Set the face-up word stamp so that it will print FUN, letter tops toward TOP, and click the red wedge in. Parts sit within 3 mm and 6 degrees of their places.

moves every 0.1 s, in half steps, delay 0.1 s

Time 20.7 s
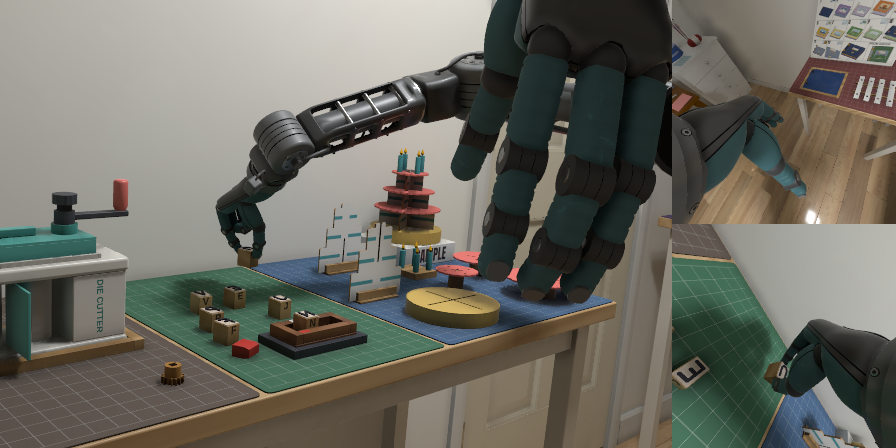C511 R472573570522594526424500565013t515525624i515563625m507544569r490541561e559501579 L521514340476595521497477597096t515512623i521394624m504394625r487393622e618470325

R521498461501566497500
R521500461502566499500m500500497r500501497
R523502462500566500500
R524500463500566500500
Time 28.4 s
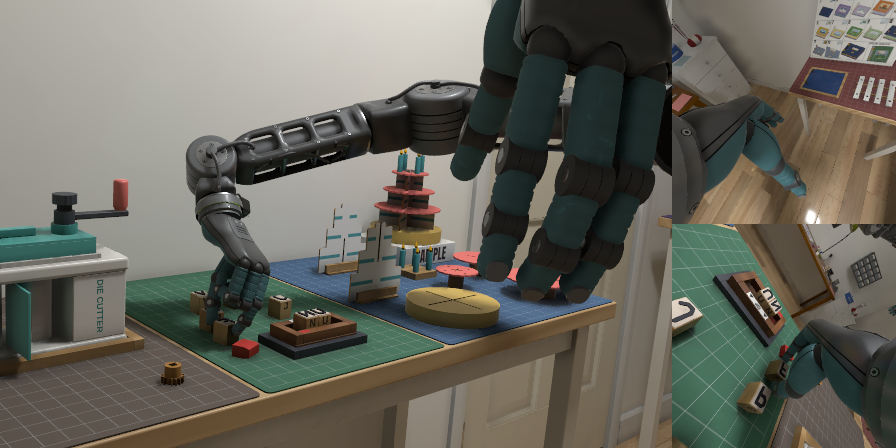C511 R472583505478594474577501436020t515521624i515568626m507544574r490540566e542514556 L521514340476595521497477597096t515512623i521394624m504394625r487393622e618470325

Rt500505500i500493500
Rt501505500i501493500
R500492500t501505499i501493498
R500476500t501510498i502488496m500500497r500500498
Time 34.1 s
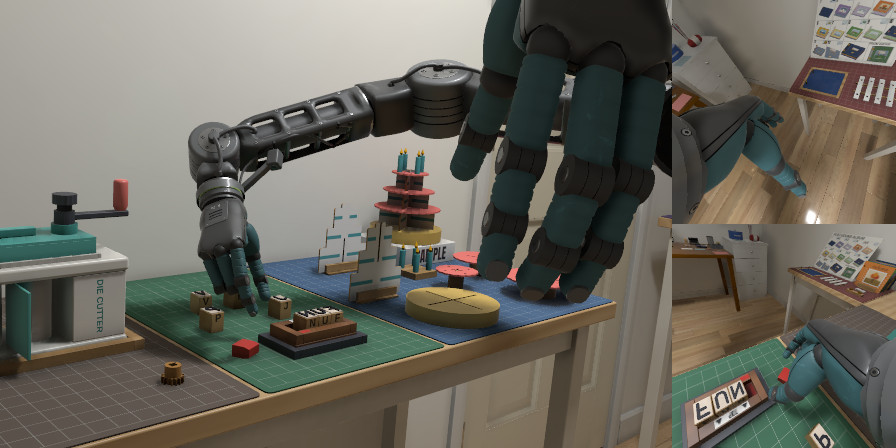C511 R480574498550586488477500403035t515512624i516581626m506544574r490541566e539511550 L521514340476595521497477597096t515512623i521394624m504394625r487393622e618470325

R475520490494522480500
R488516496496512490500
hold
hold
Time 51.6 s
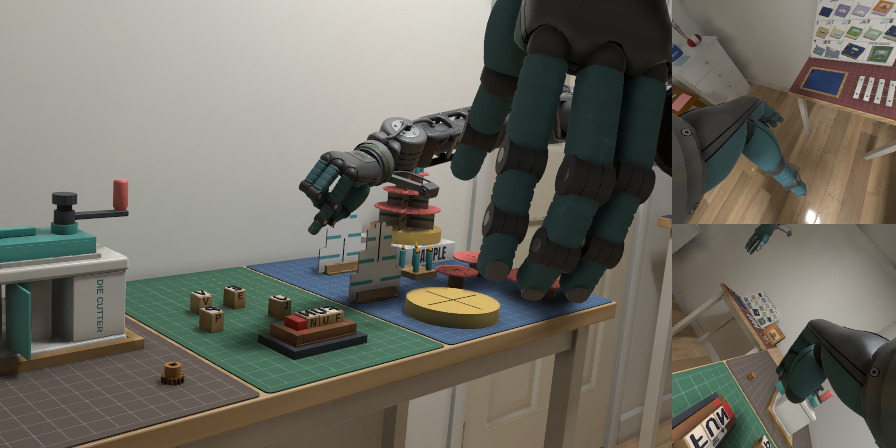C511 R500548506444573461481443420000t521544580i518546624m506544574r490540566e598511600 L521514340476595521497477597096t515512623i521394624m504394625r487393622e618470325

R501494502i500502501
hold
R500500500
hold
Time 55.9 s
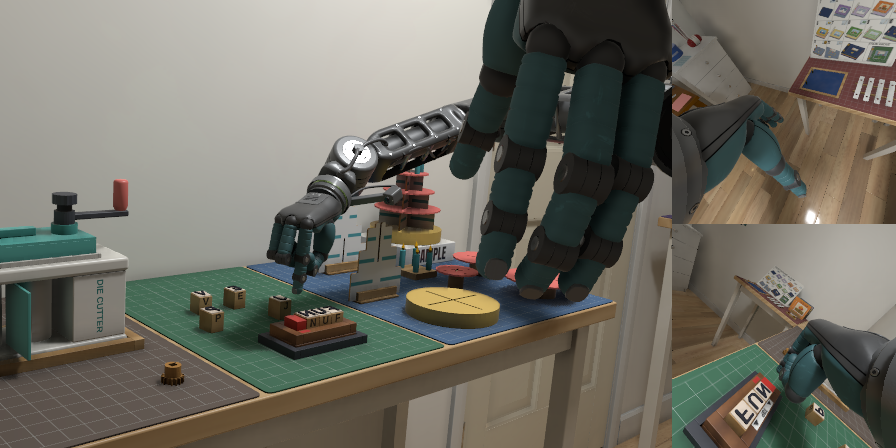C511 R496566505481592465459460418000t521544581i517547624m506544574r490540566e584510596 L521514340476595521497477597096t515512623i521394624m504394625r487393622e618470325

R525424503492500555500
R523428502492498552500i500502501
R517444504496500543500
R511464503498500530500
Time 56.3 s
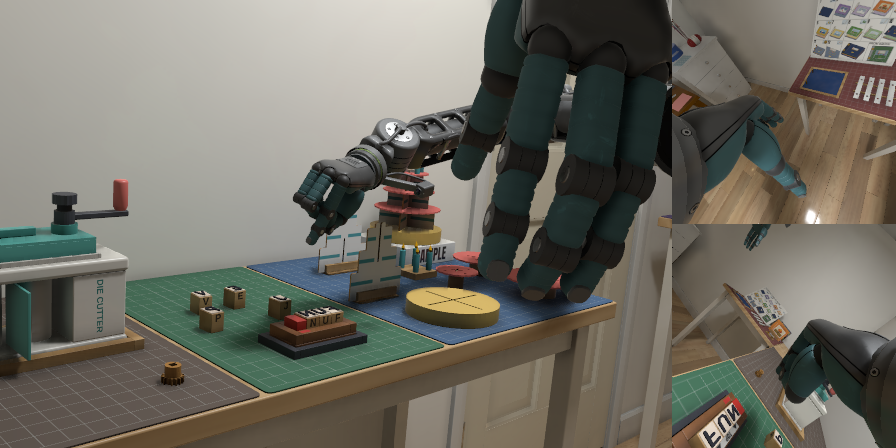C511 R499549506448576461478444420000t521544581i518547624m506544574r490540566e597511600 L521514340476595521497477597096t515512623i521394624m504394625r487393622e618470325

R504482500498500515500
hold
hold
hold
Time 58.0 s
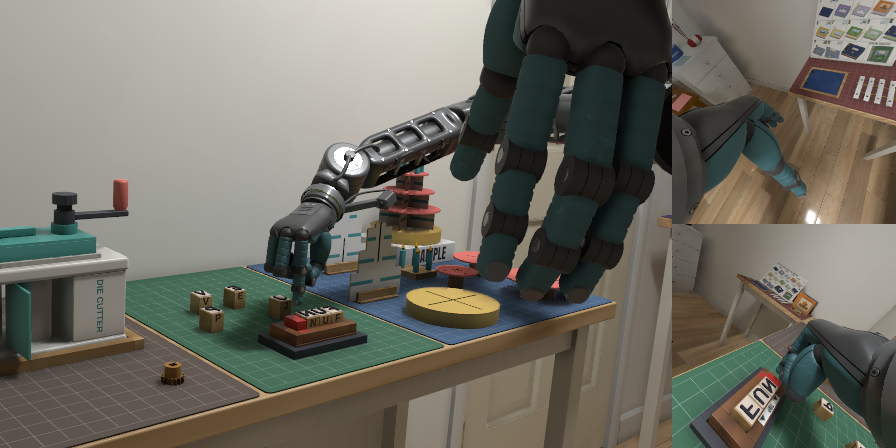C511 R495576505493594467455467417000t521544581i518548625m506544574r490540566e576511592 L521514340476595521497477597096t515512623i521394624m504394625r487393622e618470325

hold
hold
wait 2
R501506502
R499510503
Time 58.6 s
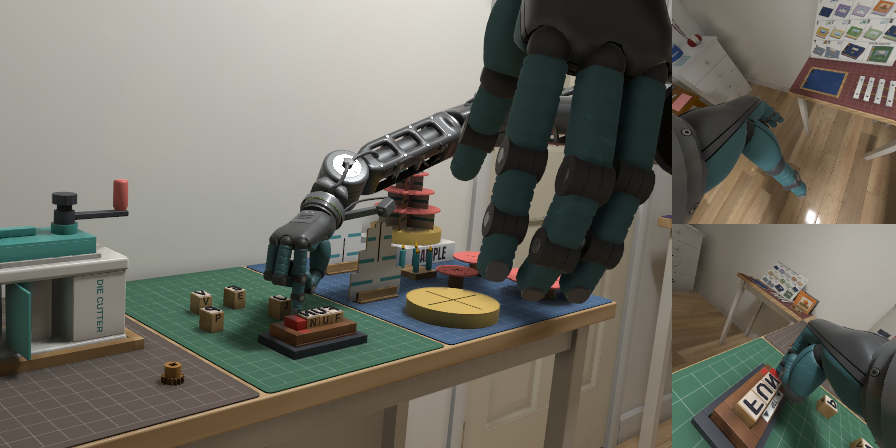C511 R495576505493594467455467417000t521544581i518548625m506544574r490540566e576512592 L521514340476595521497477597096t515512623i521394624m504394625r487393622e618470325

R498514501
R500514500
R500514500
R499518503
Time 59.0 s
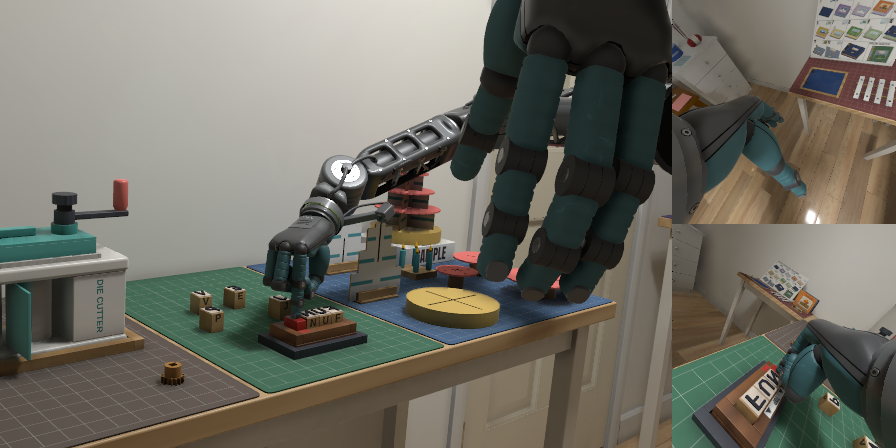C511 R495578505493594466455467417000t521544581i518548625m506544574r490540566e575513591 L521514340476595521497477597096t515512623i521394624m504394625r487393622e618470325

R501518502
hold
Ri499499500
hold
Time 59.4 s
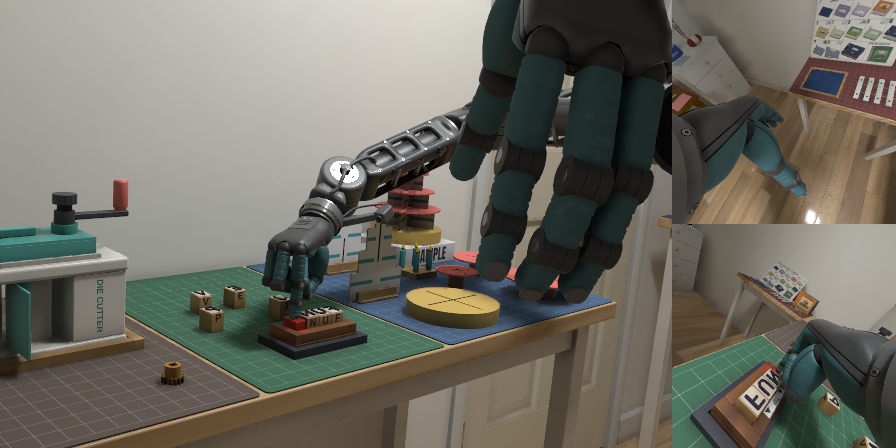C511 R495578505492594466455466417000t521544581i518548625m506544574r490540566e575513591 L521514340476595521497477597096t515512623i521394624m504394625r487393622e618470325

hold
R503518505
R504520507i500499500
Ri500498499
R503524505
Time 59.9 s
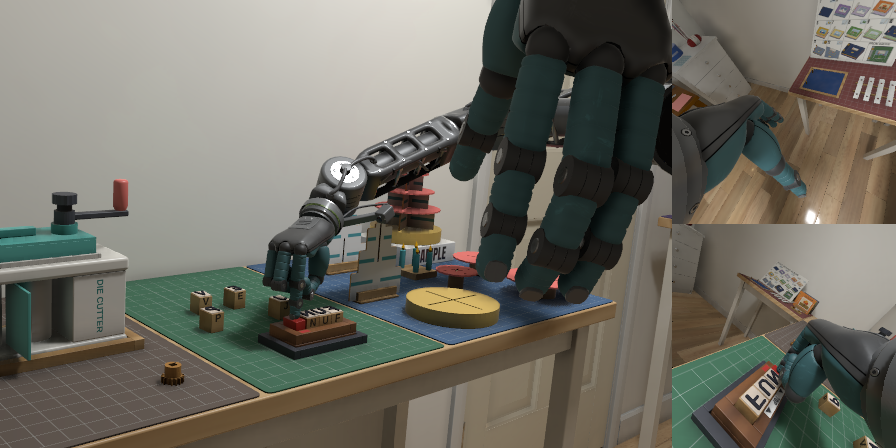C511 R495579505492594466455466417000t521544581i517549625m506544574r490540566e576513592 L521514340476595521497477597096t515512623i521394624m504394625r487393622e618470325

R505526504i500498499
R506528506i500498500
hold
hold
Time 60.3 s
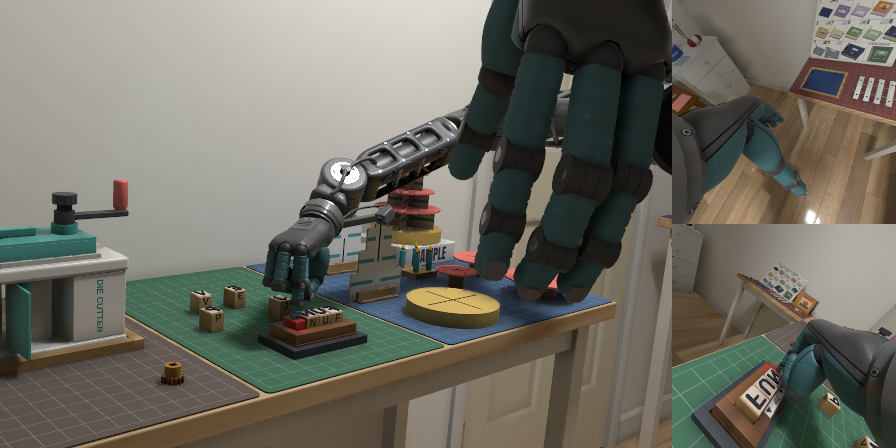C511 R495579505492593465455465417000t521544581i517549625m506544574r490540566e576513592 L520514340476595521497477597096t515512623i521394624m504394625r487393622e618470325

Ri500497499
Ri500497499
hold
Ri500495498
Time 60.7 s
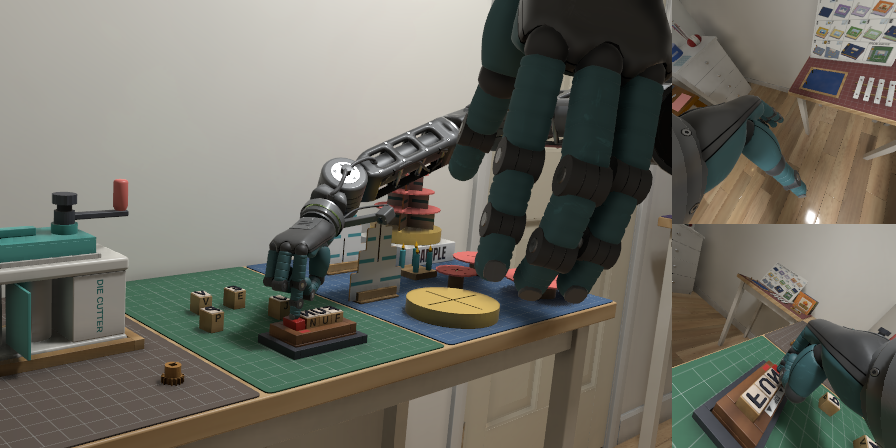C511 R495579505492593465455465417000t521544581i517550625m506544574r490540566e576513592 L521514340476595521497477597096t515512623i521394624m504394625r487393622e618470325

R504526502
R502518503
R501508502
R501498502
R501490502504500500500i501495498
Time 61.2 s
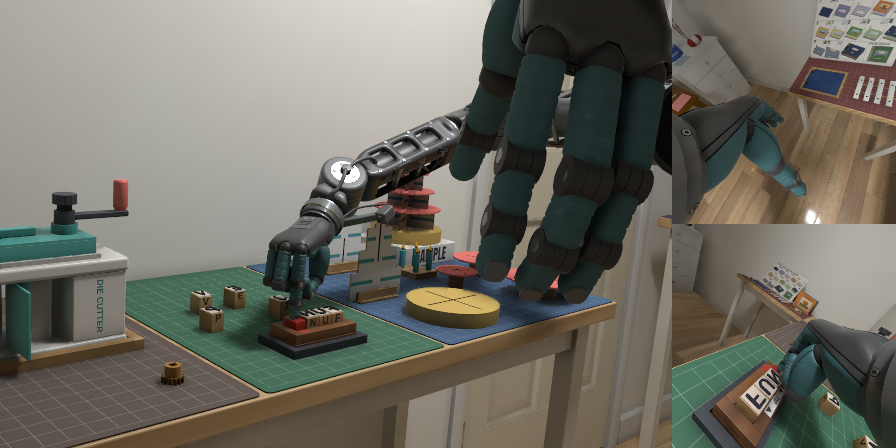C511 R495578505493594466455466417000t521544581i517549625m506544574r490540566e576513592 L521514340476595521497477597096t515512623i521394624m504394625r487393622e618470325

R499488498513500494500i500495498
R497492495521500489500i500499500
R496496493525500487500
R497500495523500488500i500503501
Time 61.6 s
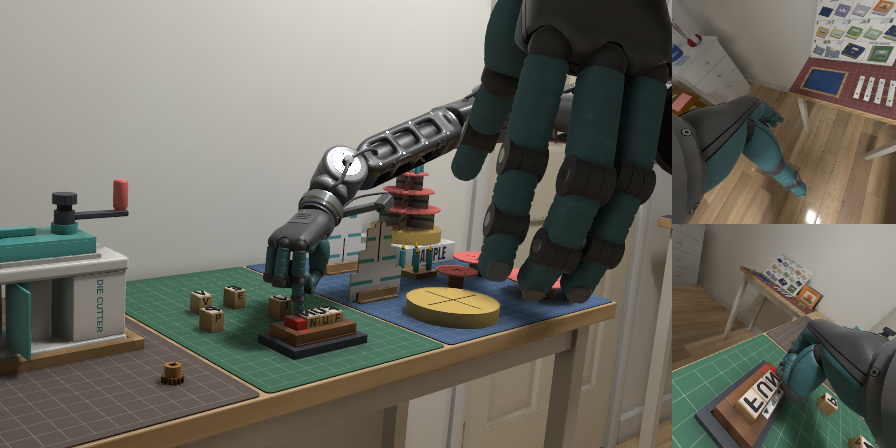C511 R495577505498597476454478414000t521544581i518545623m506544574r490540566e572507589 L521514340476595521497477597096t515512623i521394624m504394625r487393622e618470325

R499504498516500492500i500503501
R500508500
R501510502i499502501
R501512502
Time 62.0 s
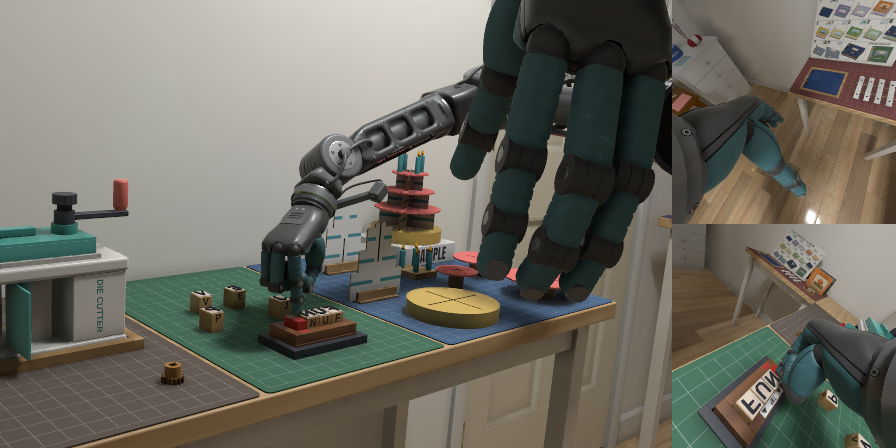C511 R495578505502599485453488413000t521544580i518547624m506544574r490540566e569505587 L521514340476595521497477597096t515512623i521394624m504394625r487393622e618470325

R501514502
R502520503
hold
R505520504
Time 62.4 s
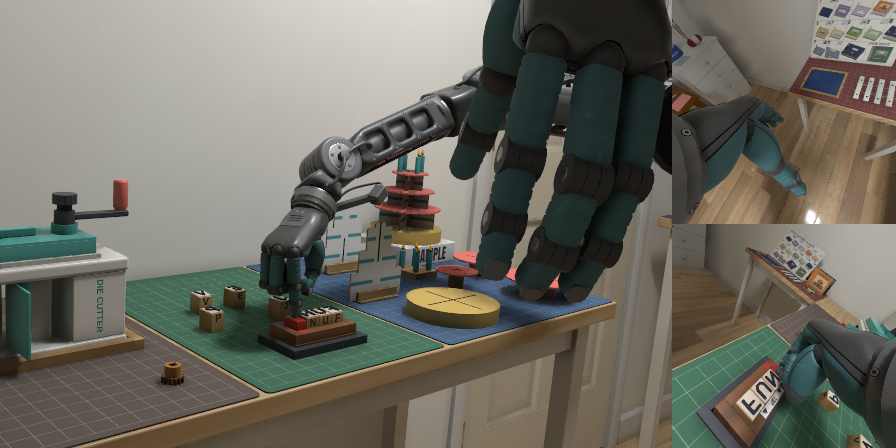C511 R495578505502599484453487413000t521544581i518545624m506544574r490540566e569505587 L521514340476595521497477597096t515512623i521394624m504394625r487393622e618470325

hold
Ri499503501
Ri499504501
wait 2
R503508505
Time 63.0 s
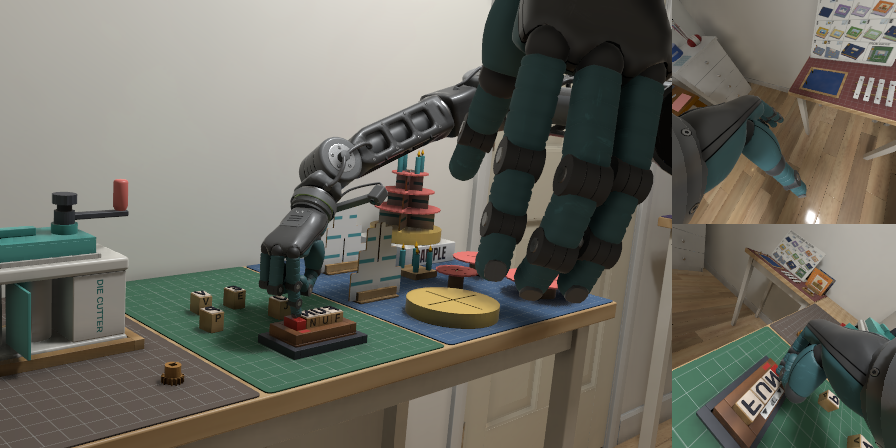C511 R495578505502599484453487413000t521544581i518546623m506544574r490540566e569505587 L521514340476595521497477597096t515512623i521394624m504394625r487393622e618470325

R502496503i499505502
R501482502
R499468503503500501500i500502501
R501468516510494501500i500498500
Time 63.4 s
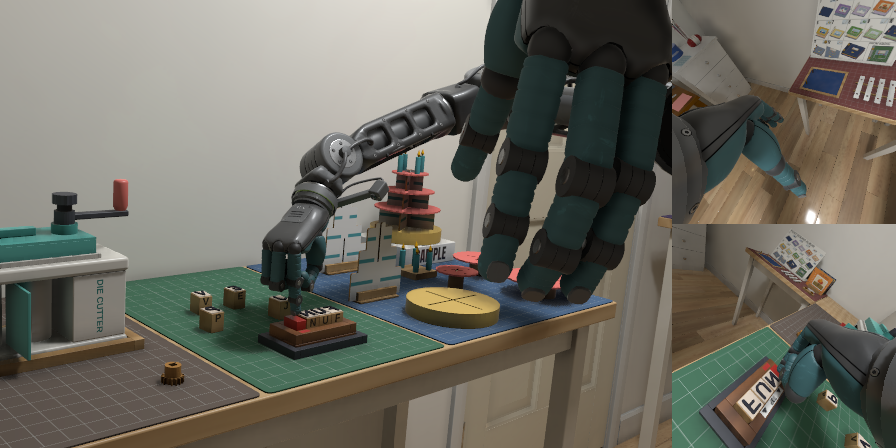C511 R495575506502599486453488413000t521544581i517551625m506544574r490540566e570504588 L521514340476595521497477597096t515512623i521394624m504394625r487393622e618470325

R505476530518488498500
R506482543525484498500i500498499
R505486549528482499500i500499500
R506492548528482499500i500499500e501480497
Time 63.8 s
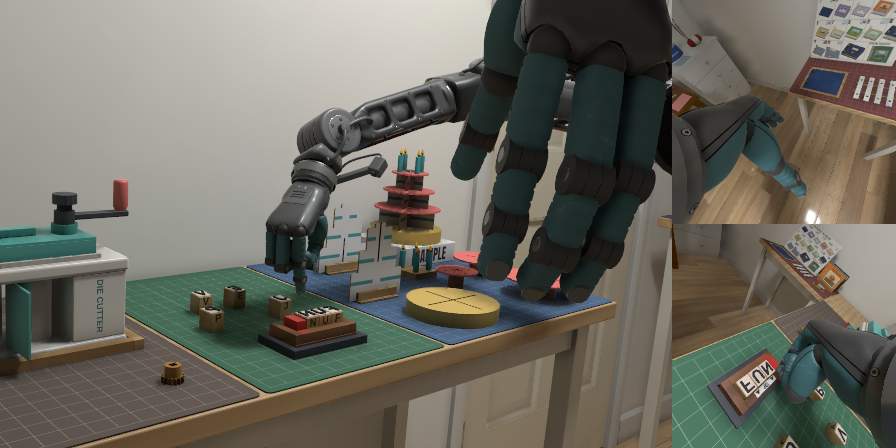C511 R496571514503600502462503407000t521544581i517548624m506544574r490540566e571500588 L521514340476595521497477597096t515512623i521394624m504394625r487393622e618470325

R506496539522484498500e496478493
R503496524513490499500e498488497
R501498509
R501502502502500499500
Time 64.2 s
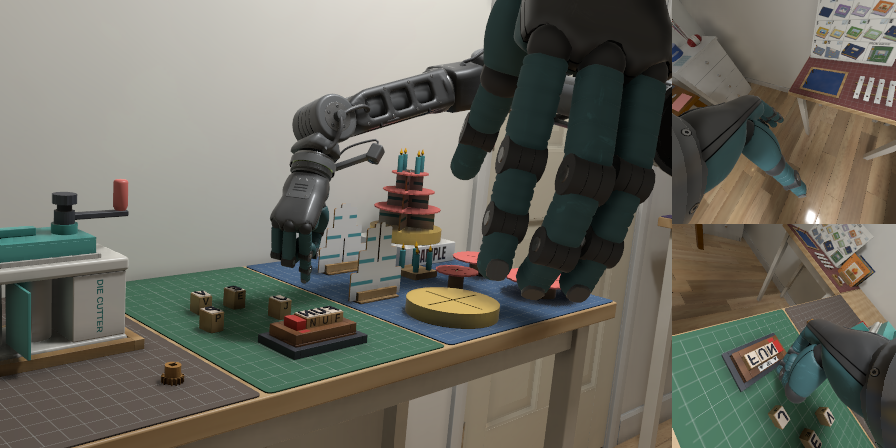C511 R497570520503599513469513406000t521544581i517548624m506544574r490540566e570498588 L521514340476595521497477597096t515512623i521394624m504394625r487393622e618470325

hold
Ri500501500
Rt507505504i498516504m500500505r500500501
Rt520521508i498549502m499508530r500499516
Rt530536506i503577488m498551551r497525548
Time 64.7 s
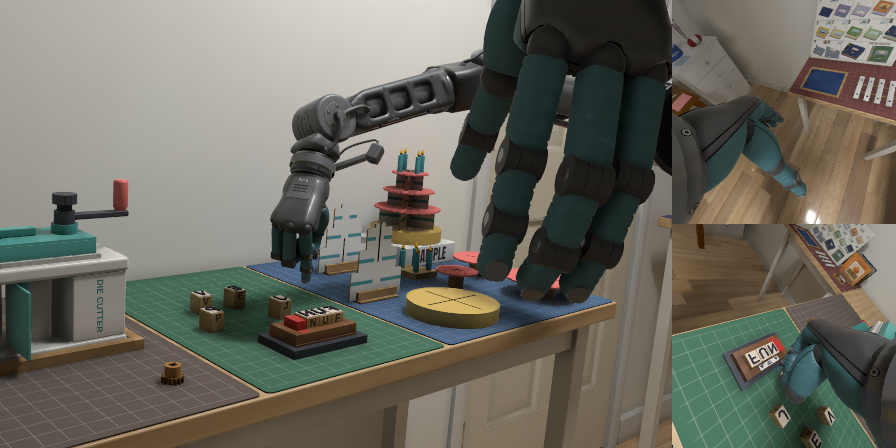C511 R497570520504599513469514406000t525546583i516554626m506544577r490540567e570498588 L521514340476595521497477597096t515512623i521394624m504394625r487393622e618470325

Rt529544497i510577473m498595532r493577548
Rt517543484i510554470m500597502r492599519
Rt505528484i508527478r496578489
Rt497514488i503507494m501521485r499534482
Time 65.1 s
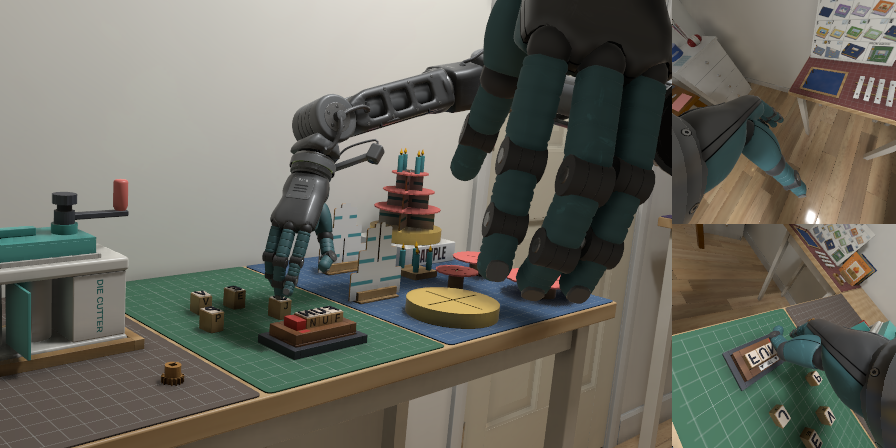C511 R497570520504599513469514406026t561596580i524636605m504639615r483621616e570498587 L521514340476595521497477597096t515512623i521394624m504394625r487393622e618470325

Rt497501500i502500500m500500499r500510491
Rt497493509i502489509m500451519r501479513
Rt492485516i502479515m500403499r505424511
Rt483479517i502473517m501402460r507399474
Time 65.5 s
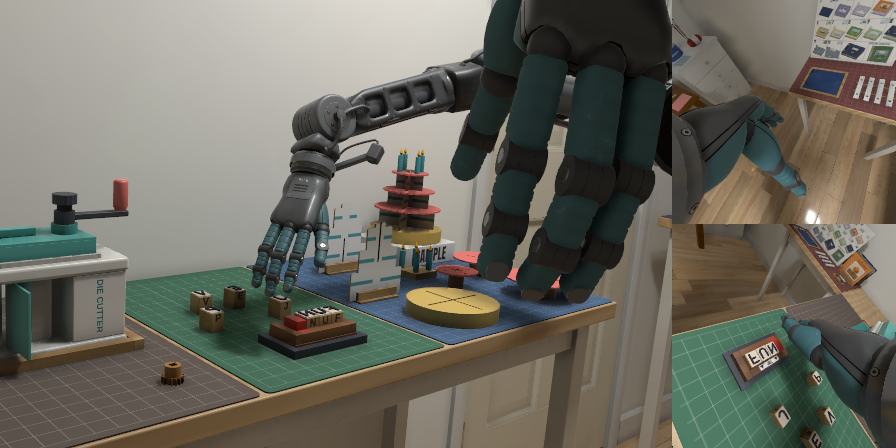C511 R497570520504599513469514406013t555600580i527634607m504622622r483628611e570498587 L521514340476595521497477597096t515512623i521394624m504394625r487393622e618470325

Rt480482512m502439442r506424445
Rt486488507r503470444
Rt492495502m500498486
Rt498498500m500500493r500501491
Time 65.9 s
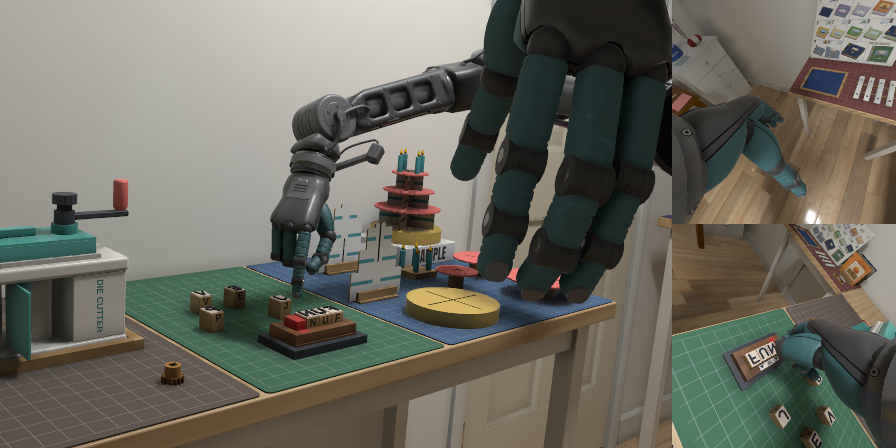C511 R497570520504599513469514406000t535580595i529611621m506540570r490537563e570498588 L521514340476595521497477597096t515512623i521394624m504394625r487393622e618470325

R500502500t499499500
R500516500t500499500m500501496
R500528500
R501530502
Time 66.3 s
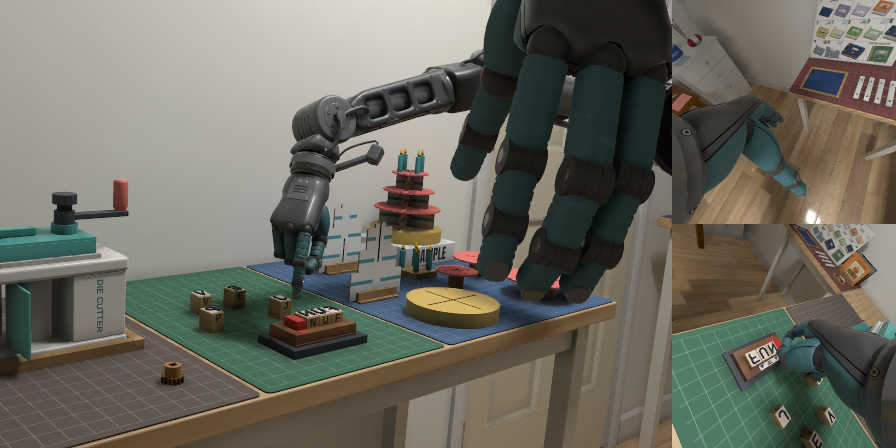C511 R497572520504599513469514406000t533579595i529610621m506540564r490538559e570499587 L521514340476595521497477597096t515512623i521394624m504394625r487393622e618470325

R500520500
R500514500
R500512500
R501510502
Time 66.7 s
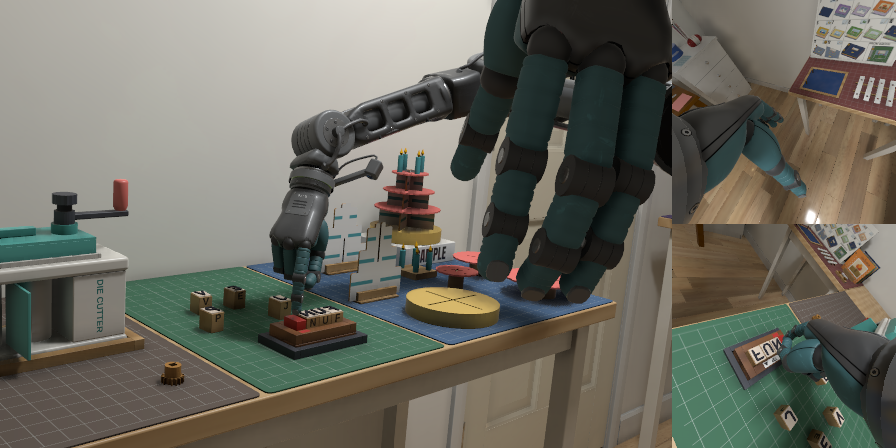C511 R497576520504599513469514406000t533578595i529610621m506540564r490538559e569500587 L521514340476595521497477597096t515512623i521394624m504394625r487393622e618470325

R501510502
R501512502
R502514503
R502514503i499498501
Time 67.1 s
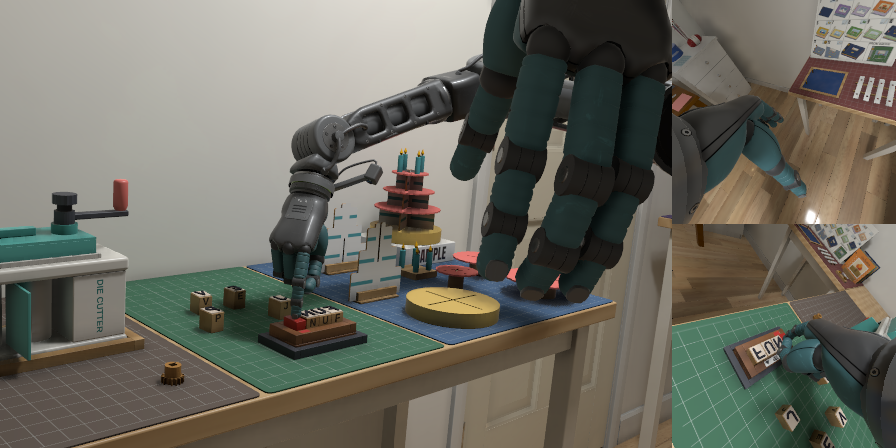C511 R497577521503599512469513406000t533578595i530612621m506540564r490538559e570500587 L521514340476595521497477597096t515512623i521394624m504394625r487393622e618470325

hold
Ri498496502
hold
Ri497495502
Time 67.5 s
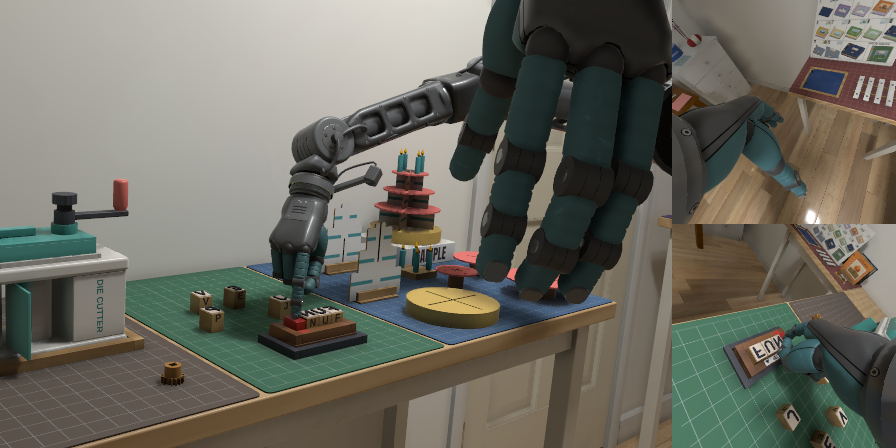C511 R497578521503599511469511405000t533578595i530612621m506540564r490538559e570501588 L521514340476595521497477597096t515512623i521394624m504394625r487393622e618470325

hold
R504510500508500497500
R503506498517500497500i497495502
R501502494526500493500i497494502
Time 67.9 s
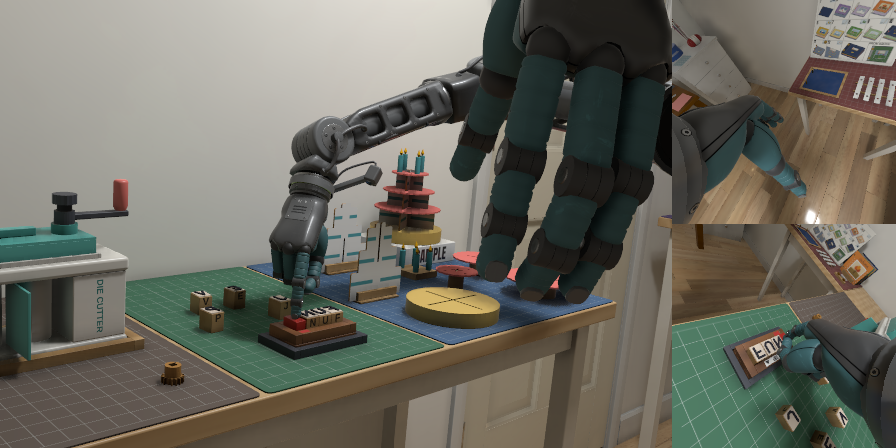C511 R497577521504599513470514406000t533578595i529612621m506540564r490538559e569500587 L521514340476595521497477597096t515512623i521394624m504394625r487393622e618470325

R502500492534500490500
R502502492536502489500
R502504492536502489500i498494502
R503506493536500489500
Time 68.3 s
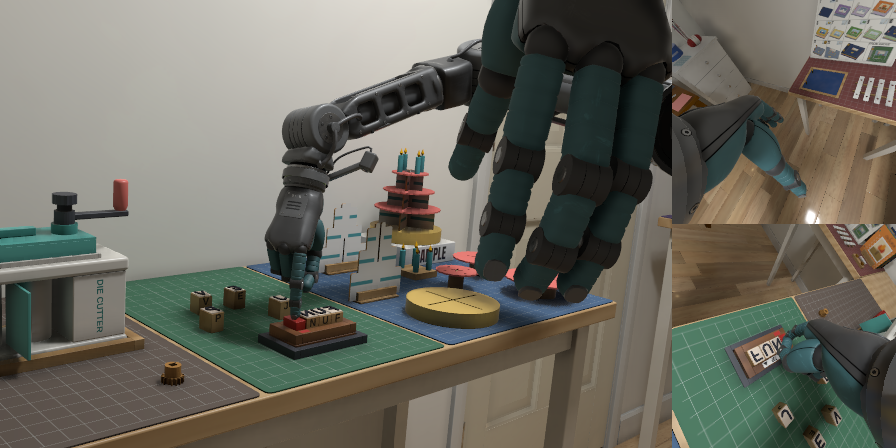C511 R496574519509594531471533410000t533578595i529609621m506540564r490538559e562494580 L521514340476595521497477597096t515512623i521394624m504394625r487393622e618470325

R505508492538500488500
R506510494536502489500
R507514500525502491500
R509518506
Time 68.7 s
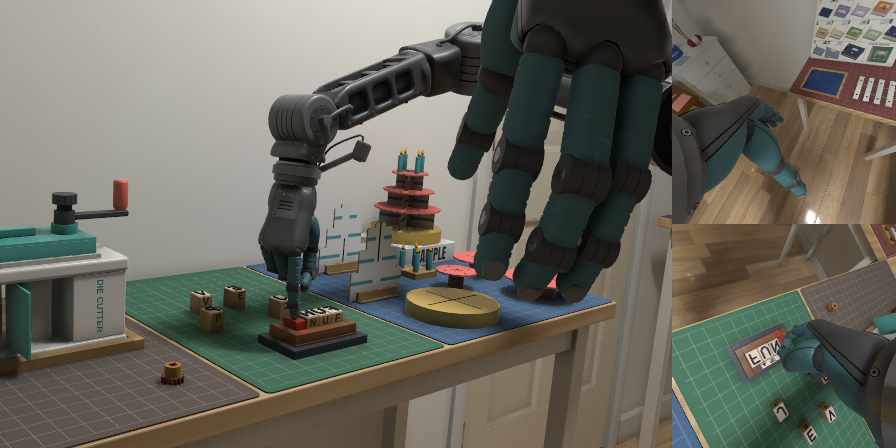C511 R496571517514588546473548417000t533578595i528606622m506540564r490538559e556490573 L520514340476595521497477597096t515512623i521394624m504394625r487393622e618470325

R508520509512500497500i499500500
Ri499501500
Ri499501500
Ri499502500
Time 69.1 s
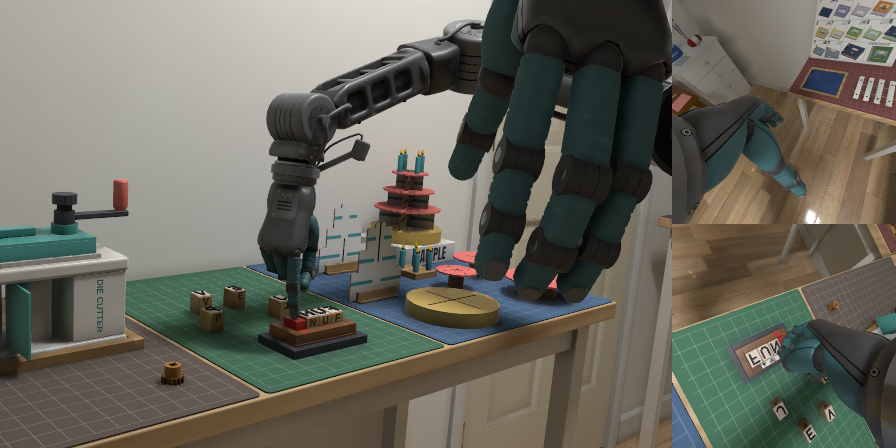C511 R496571517514587547473549417000t533578595i528606622m506540564r490538559e556490573 L520514340476595521497477597096t515512623i521394624m504394625r487393622e618470325

hold
R510524512
R512528516i499502500
R513530518i499502500e495496492
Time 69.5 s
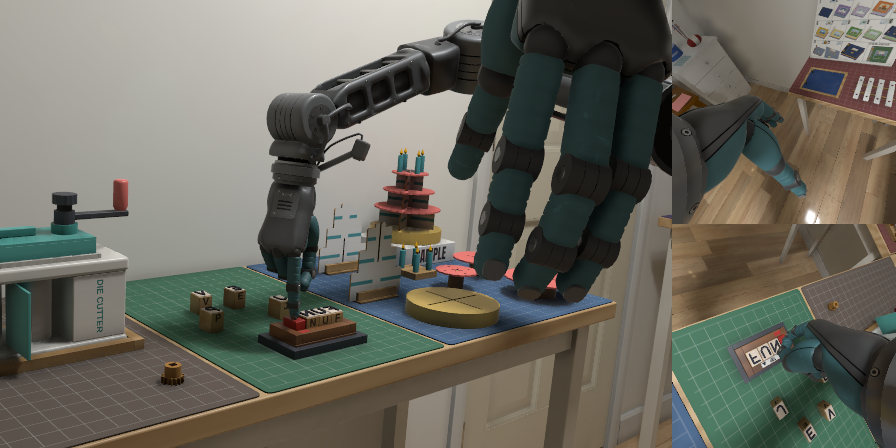C511 R496571518514588546473548417000t533578595i529609622m506540564r490538559e556490573 L520514340476595521497477597096t515512623i521394624m504394625r487393622e618470325

R513534518511500495500i499502500
R515538517
R517540515i499501500
Ri498502499
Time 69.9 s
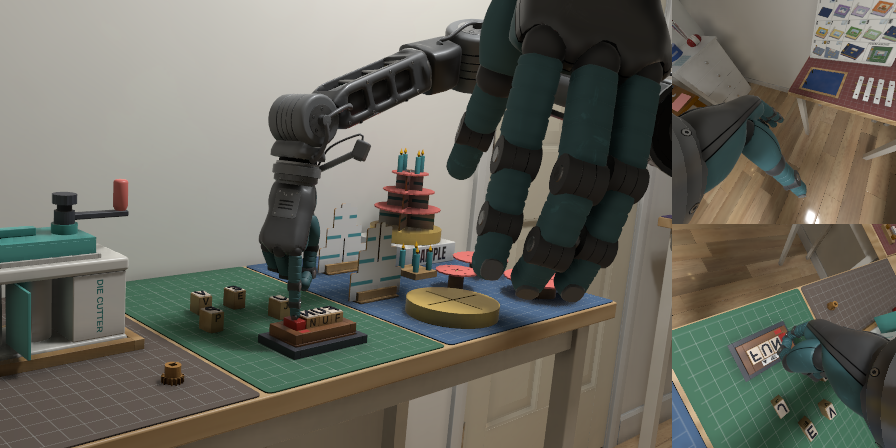C511 R496572519513589544473546416000t533578595i529611622m506540564r490538559e557490574 L520514340475595521497477597096t515512623i521394624m504394625r487393622e618470325

hold
Ri498502499
Ri498500500
Ri498499500
hold
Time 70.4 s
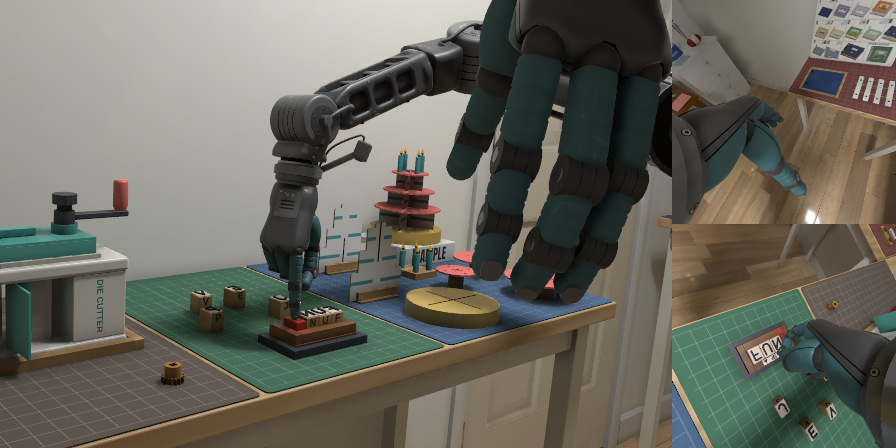C511 R496572519513589543473545415000t533578595i529611621m506540564r490538559e558490575 L520514340476595521497477597096t515512623i521394624m504394625r487393622e618470325

R514536510i498498501
R510526505i498498501
R507514500
R502502496
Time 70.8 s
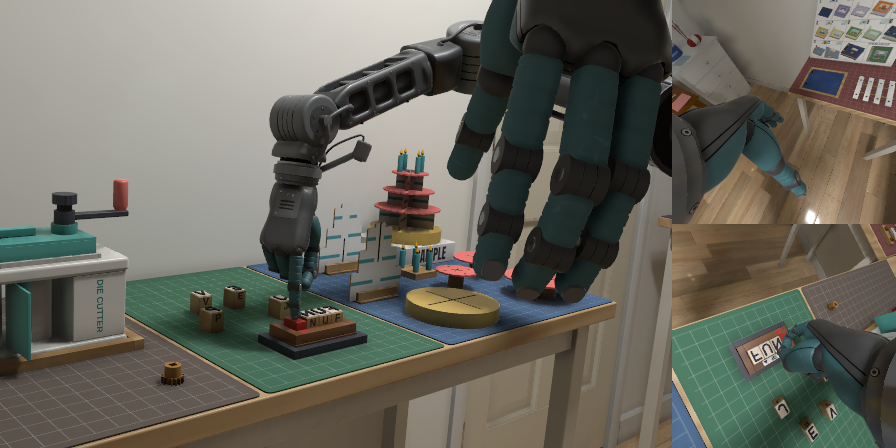C511 R496572518514588545473547416000t533578595i528610621m506540564r490538559e557490574 L520514340476595521497477597096t515512623i521394624m504394625r487393622e618470325

R499490494i499498501
R499472494
R500452496506500501500i501499500
R506440494492500510500i501501500
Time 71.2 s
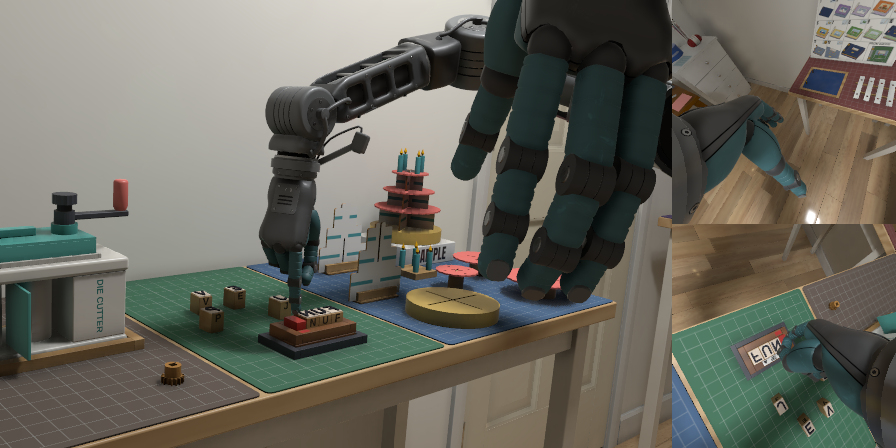C511 R496566517515586549473551419000t533578595i527608622m506540564r490538559e556487571 L521514340476595521497477597096t515512623i521394624m504394625r487393622e618470325

R514438491478498518500
R520438490471498525500i501501500
R520442490469498526500
R520448490469498526500
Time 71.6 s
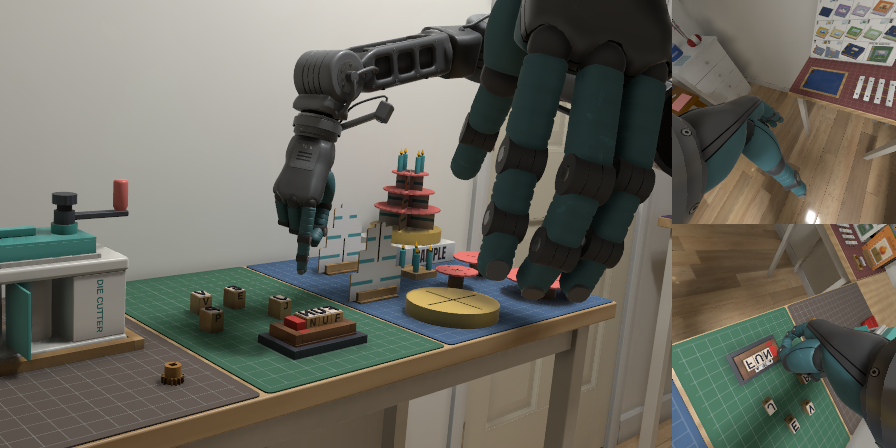C511 R499554515500595533468531411000t533578595i529610622m506540564r490538559e568487583 L521514340476595522497477597096t515512623i521394624m504394625r487393622e618470325

R520454490469498526500
R520462490468498525500
R520470490468496525500
R520476490470496524500
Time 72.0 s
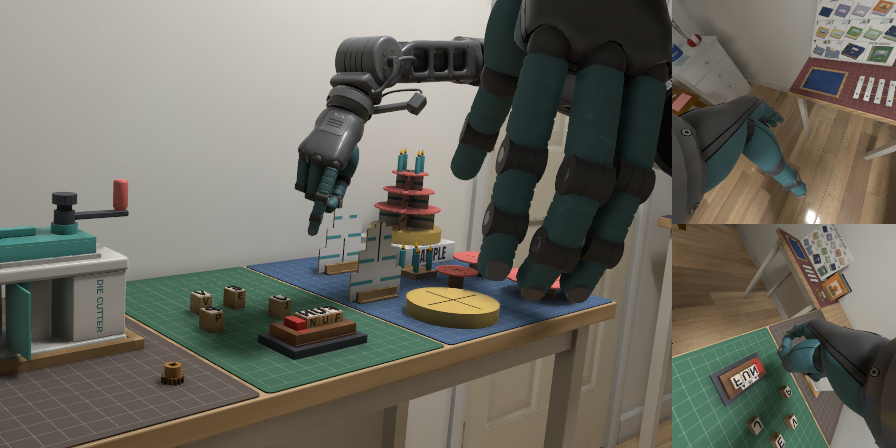C511 R502545511481598511466504406000t533578595i529610622m506540564r490538559e581493592 L521514340476595522497477597096t515512623i521394624m504394625r487393622e618470325

R517480489472498523500
R510490494482500516500
hold
hold
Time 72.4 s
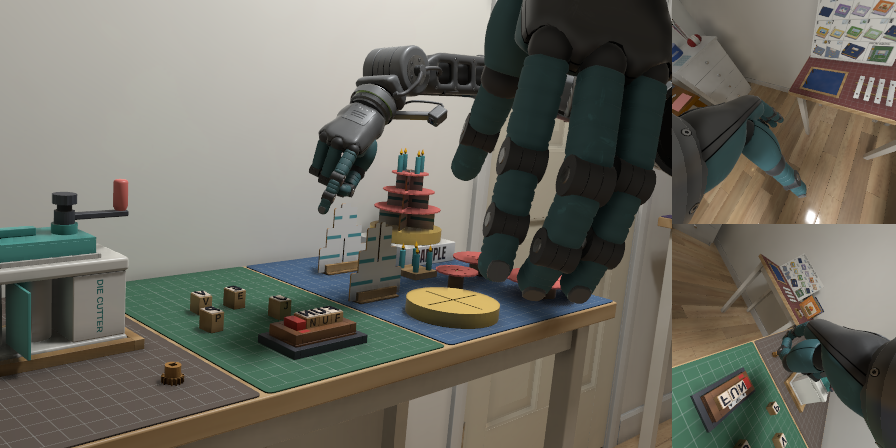C511 R504542509470595497468487406000t533578595i529610622m506540564r490538559e588499597 L521514340476595521497477597096t515512623i521394624m504394625r487393622e618470325

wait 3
R500500500
Rt500498502m500500501
Rt498484516i498499501m500498512r500498505
Rt494457530i495498502m499509540r500499528
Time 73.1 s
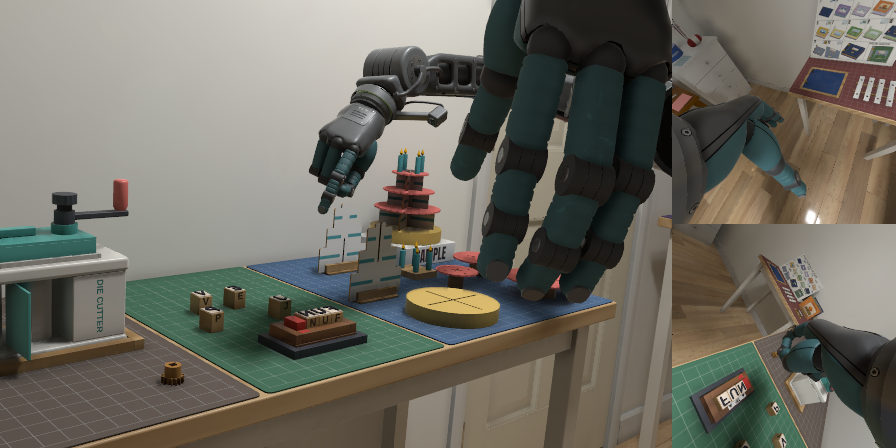C511 R504542509470595497467487406000t533577596i529610622m506540564r490538559e588499597 L521514340476595521497477597096t515512623i521394624m504394625r487393622e618470325

Rt487430529i493497502m499541557r498520555
Rt486430516i494496502m498565548r497556557
Rt487446500m499558523r497569536
Rm500532504
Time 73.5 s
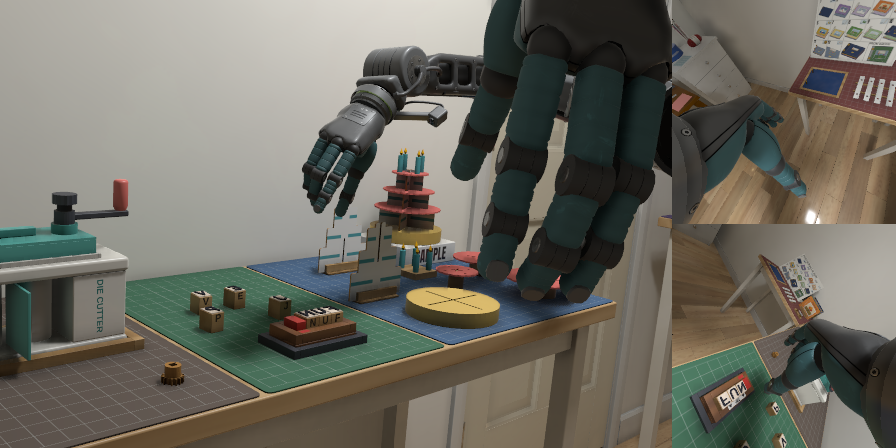C511 R504542509470595497468487406073t521507627i522607624m504585625r488568620e588499597 L521514340476595521497477597096t515512623i521394624m504394625r487393622e618470325

Rm500512499r500523499
Rr500508498
hold
hold
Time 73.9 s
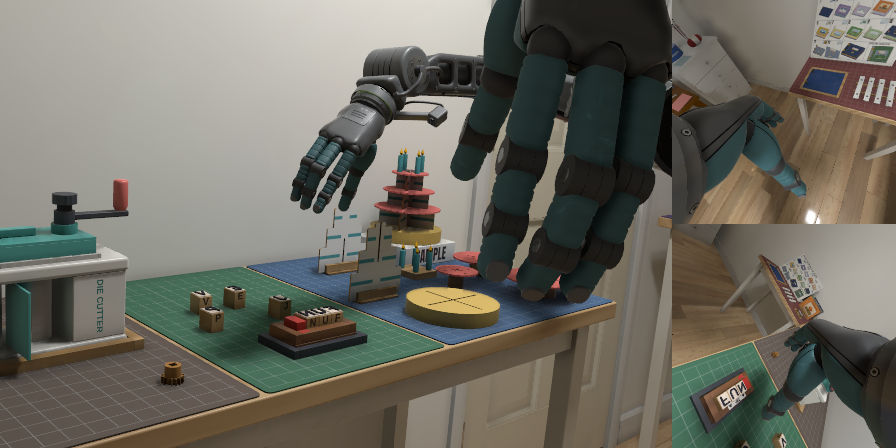C511 R504542509470595497468487406096t515488623i521606624m504606625r487605622e588499596 L521514340476595521497477597096t515512623i521394624m504394625r487393622e618470325

hold
hold
hold
hold
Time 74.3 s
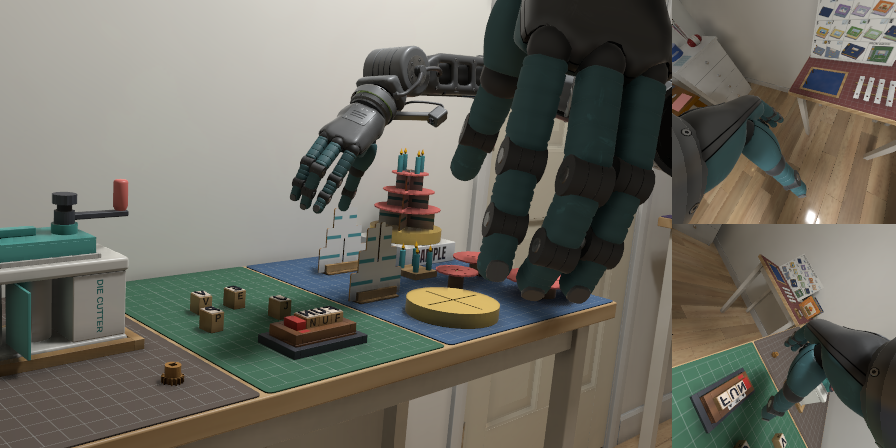C511 R504542509470595497468487406096t515488623i521606624m504607625r487606621e588499597 L521514340476595521497477597096t515512623i521394624m504394625r487393622e618470325

hold
hold
hold
hold
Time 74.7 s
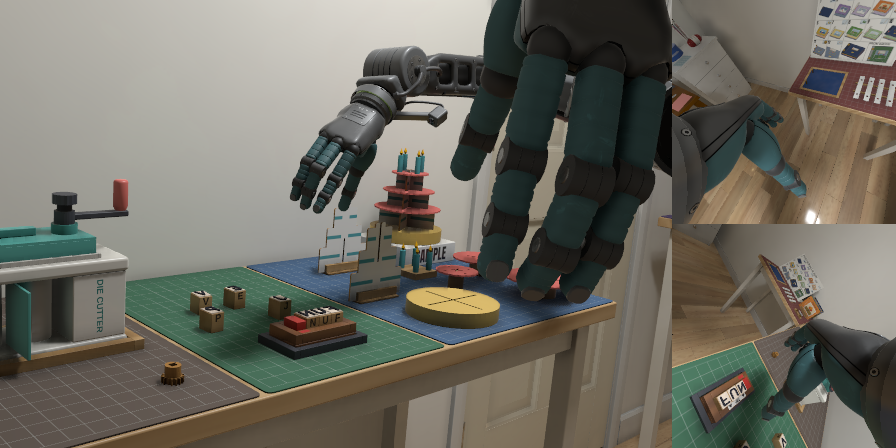C511 R504542509470595497468487406096t515488623i521606624m504607625r487606621e588499597 L521514340476595521497477597096t515512623i521394624m504394625r487393622e618470325

done
